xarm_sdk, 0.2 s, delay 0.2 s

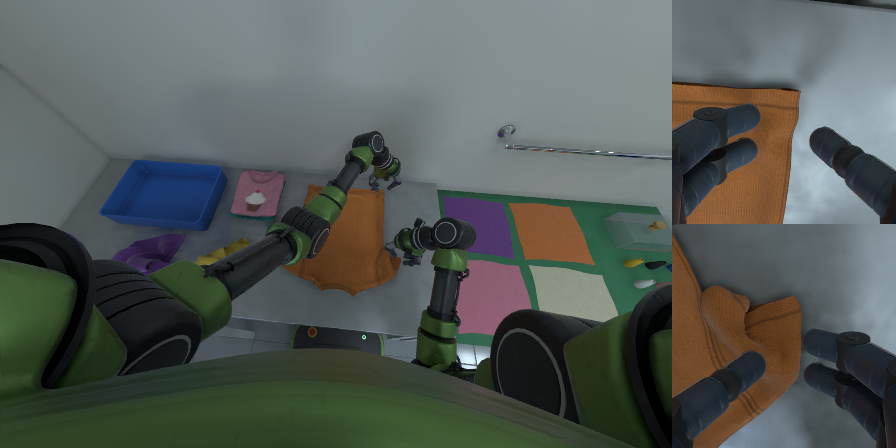R 371 -181 71, -1 0 -100, -28 -96 0, 22, tips 0 -20 145, 12 19 146, -12 19 146. L 660 -129 56, 8 -6 -99, -2 -100 6, 30, tips 0 24 145, 12 -23 147, -12 -23 147. Base. Head 5 62. Camera 97 5 784, 47 4 -88, 9 -100 0
right.set_servo_cartesian([371.1, -180.7, 70.6, 179.9, 0.3, -16.5])
right.set_gripper_position(148)
right.move_thumb(0.0, -19.8, 144.7)
right.move_index(11.5, 19.5, 146.0)
right.move_middle(-11.5, 19.0, 146.2)
left.set_servo_cartesian([659.5, -129.1, 55.7, 176.5, -4.7, -0.9])
left.set_gripper_position(203)
left.move_thumb(0.0, 24.3, 145.4)
left.move_index(11.5, -22.6, 147.1)
left.move_middle(-11.5, -23.2, 146.8)
base.move(0.0, 0.0, 0.0)
head.move(5.1, 62.0)

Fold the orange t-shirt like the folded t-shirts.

right.set_servo_cartesian([378.5, -183.0, 30.9, 180.1, 0.0, -18.7])
right.set_gripper_position(155)
right.move_thumb(0.0, -20.6, 145.6)
right.move_index(11.5, 19.8, 146.9)
right.move_middle(-11.5, 20.0, 147.2)
left.set_servo_cartesian([658.0, -123.7, 26.7, 179.8, -4.2, -0.6])
left.set_gripper_position(202)
left.move_thumb(0.0, 24.3, 146.1)
left.move_index(11.5, -22.5, 147.1)
left.move_middle(-11.5, -23.1, 146.8)
base.move(0.2, 0.0, 0.0)
